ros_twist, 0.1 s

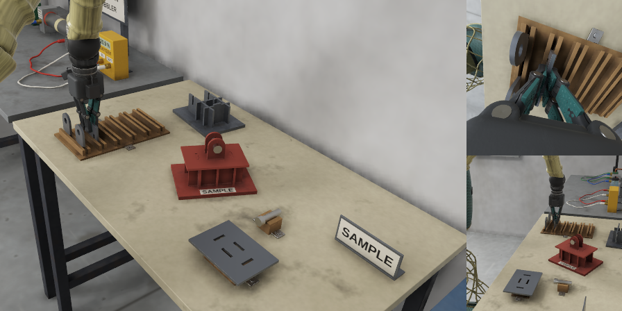R 650 0 58, -1 0 -100, 92 -39 -1, 6. Base. Camera -286 -851 708, 79 34 -51, 44 -90 8

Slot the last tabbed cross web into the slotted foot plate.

twist: {linear: {x: 0.000, y: 0.000, z: 0.040}, angular: {x: 0.00, y: 0.00, z: 0.00}}
gripper: {position: 0.000}
cmd_vel: {linear: {x: 0.000, y: 0.000}, angular: {z: 0.00}}
